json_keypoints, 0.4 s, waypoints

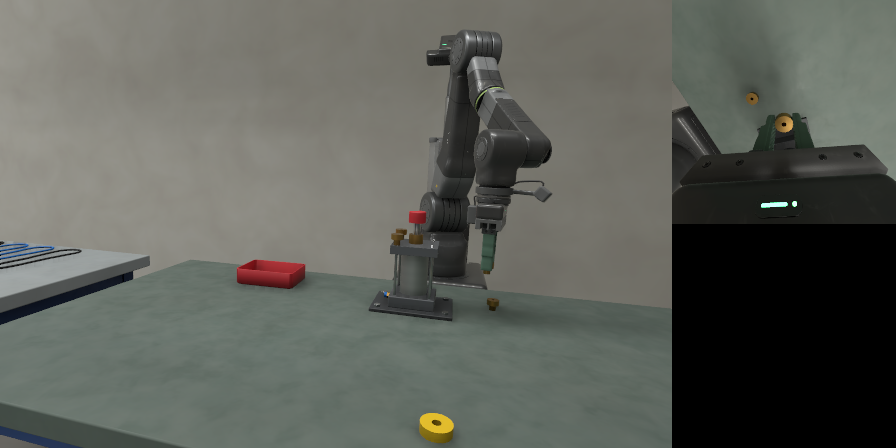R 441 101 117, 0 -1 -100, 99 -17 0, 24. Base. Camera 1301 32 300, -95 -28 -14, -28 96 3
{"arm": {"points": [441.3, 101.5, 237.0, 419.7, 104.5, 117.0, 462.6, 97.1, 117.0]}, "base": [0.0, 0.0, 0.000]}

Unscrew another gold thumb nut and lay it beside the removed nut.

{"arm": {"points": [438.8, 124.5, 157.8, 433.4, 132.2, 37.7, 444.8, 115.8, 37.8]}, "base": [-0.2, -0.2, 0.000]}
